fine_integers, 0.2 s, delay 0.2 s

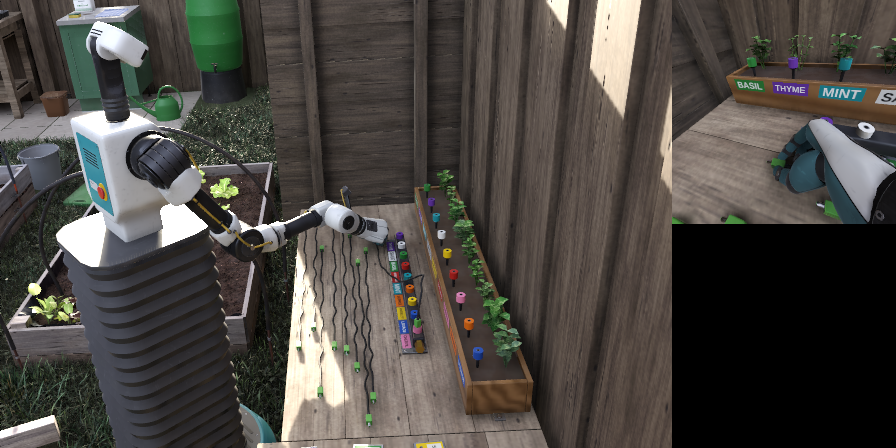R 659 -215 15, 41 49 -77, 77 -64 0, 0, tips 15 36 124, 16 58 125, 7 44 72, -10 41 64, -22 39 58. Base. Camera -620 -1613 1066, 55 69 -47, 76 -65 -6
65934,-21534,1502,-24550,-11545,-8890,3,1507,3629,12392,1610,5849,12526,665,4415,7190,-979,4053,6386,-2153,3913,5787,0,0,0

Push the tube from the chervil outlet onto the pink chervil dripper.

65941,-21525,1504,-24550,-11547,-8890,56,1807,6329,11192,2110,3149,11226,667,4418,6729,-972,4028,5910,-2035,4010,5513,-1,-20,2
